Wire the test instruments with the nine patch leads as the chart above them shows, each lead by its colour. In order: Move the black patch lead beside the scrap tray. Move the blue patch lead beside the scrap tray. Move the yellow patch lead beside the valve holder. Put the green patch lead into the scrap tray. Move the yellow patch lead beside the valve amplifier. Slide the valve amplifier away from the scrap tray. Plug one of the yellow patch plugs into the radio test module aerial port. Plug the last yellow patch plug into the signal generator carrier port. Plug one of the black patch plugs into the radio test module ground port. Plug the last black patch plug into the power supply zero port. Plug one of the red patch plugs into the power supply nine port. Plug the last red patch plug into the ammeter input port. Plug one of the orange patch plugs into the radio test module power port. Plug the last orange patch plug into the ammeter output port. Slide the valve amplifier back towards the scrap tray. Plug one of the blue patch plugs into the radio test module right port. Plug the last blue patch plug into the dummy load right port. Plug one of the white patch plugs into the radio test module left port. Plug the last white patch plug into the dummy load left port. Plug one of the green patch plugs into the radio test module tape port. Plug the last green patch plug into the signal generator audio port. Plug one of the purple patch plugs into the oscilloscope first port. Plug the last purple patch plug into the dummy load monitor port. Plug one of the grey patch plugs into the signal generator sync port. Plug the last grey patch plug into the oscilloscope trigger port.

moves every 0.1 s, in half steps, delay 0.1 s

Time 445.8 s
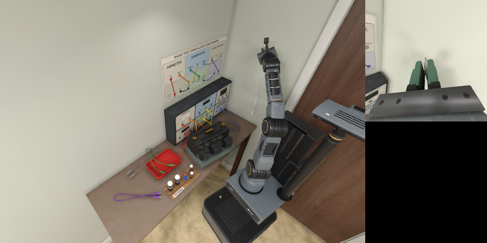C543 R629608531517498599581444485010e617656411

R514556529493508476500
R512540521496506479500
R507522514497504485500
hold
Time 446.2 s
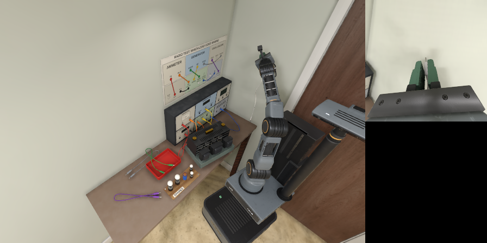C543 R632619536522499598570430483010e617656410

R501502502501500497500
hold
hold
hold
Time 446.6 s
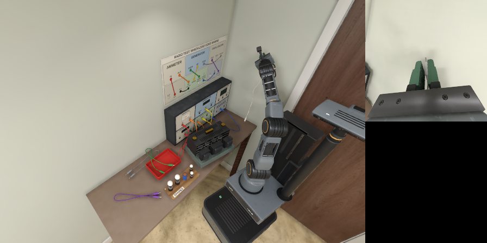C543 R633619536522498597568429483010e617656411

hold
hold
hold
hold
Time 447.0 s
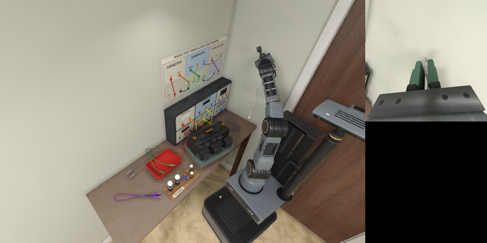C543 R633619536522498597568429483010e617656411

hold
hold
hold
hold
